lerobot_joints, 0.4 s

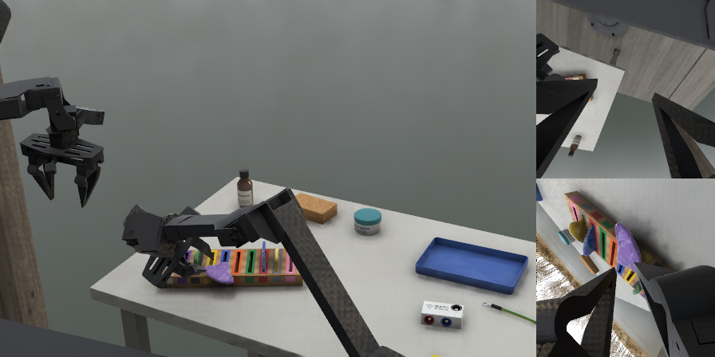R joints 71 40 71 -50 75 27, 371 -25 70, 70 -22 -68, -57 40 -72, 22. L joints 55 0 89 -4 92 54, 275 186 223, 5 5 -100, 2 100 5, 66. Camera -889 -720 941, 82 36 -44, 38 -92 -5
{"right_j1.pos": 71.0, "right_j2.pos": 39.5, "right_j3.pos": 71.1, "right_j4.pos": -49.5, "right_j5.pos": 75.1, "right_j6.pos": 26.8, "right_grip.pos": 33, "left_j1.pos": 55.1, "left_j2.pos": -0.1, "left_j3.pos": 89.0, "left_j4.pos": -3.8, "left_j5.pos": 92.0, "left_j6.pos": 53.5, "left_grip.pos": 100}

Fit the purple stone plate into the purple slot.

{"right_j1.pos": 74.1, "right_j2.pos": 40.4, "right_j3.pos": 75.1, "right_j4.pos": -56.8, "right_j5.pos": 76.1, "right_j6.pos": 24.7, "right_grip.pos": 33, "left_j1.pos": 55.1, "left_j2.pos": -0.1, "left_j3.pos": 89.0, "left_j4.pos": -3.8, "left_j5.pos": 92.0, "left_j6.pos": 53.5, "left_grip.pos": 100}
